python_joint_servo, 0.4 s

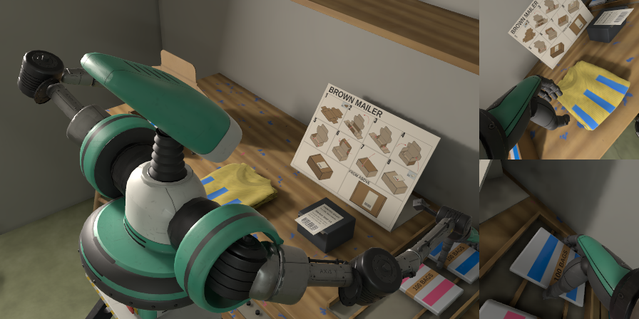R joints 71 26 -56 40 55 -49 6, 727 -283 22, 0 0 -100, 100 7 0, 96, tips 15 -14 122, 21 112 121, 4 110 123, -13 110 120, -28 103 103. L joints 45 121 -52 131 109 -31 -8, 372 371 158, -1 -2 -100, -94 35 1, 45, tips 15 -17 125, 21 -77 125, 4 -77 125, -13 -78 122, -27 -80 109. Torso joints 244. Base. Camera -354 -753 1060, 50 65 -58, 79 -61 0
right.servo_j([1.241, 0.457, -0.979, 0.704, 0.968, -0.849, 0.103])
right.gripper.move(0.096)
right.move_thumb(0.015, -0.014, 0.122)
right.move_index(0.021, 0.112, 0.121)
right.move_middle(0.004, 0.110, 0.123)
right.move_ring(-0.013, 0.110, 0.120)
right.move_little(-0.028, 0.103, 0.103)
left.servo_j([0.782, 2.104, -0.911, 2.288, 1.899, -0.537, -0.142])
left.gripper.move(0.045)
left.move_thumb(0.015, -0.017, 0.125)
left.move_index(0.021, -0.077, 0.125)
left.move_middle(0.004, -0.077, 0.125)
left.move_ring(-0.013, -0.078, 0.122)
left.move_little(-0.027, -0.080, 0.109)
torso.move(0.244)
base.move(0.000, 0.000, 0.000)

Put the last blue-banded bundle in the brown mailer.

right.servo_j([1.252, 0.507, -0.972, 0.806, 0.954, -0.912, 0.149])
right.gripper.move(0.095)
right.move_thumb(0.015, 0.024, 0.126)
right.move_index(0.021, 0.089, 0.127)
right.move_middle(0.004, 0.098, 0.125)
right.move_ring(-0.012, 0.104, 0.122)
left.servo_j([0.785, 2.108, -0.915, 2.290, 1.902, -0.536, -0.147])
left.move_ring(-0.012, -0.078, 0.122)
left.move_little(-0.028, -0.079, 0.109)
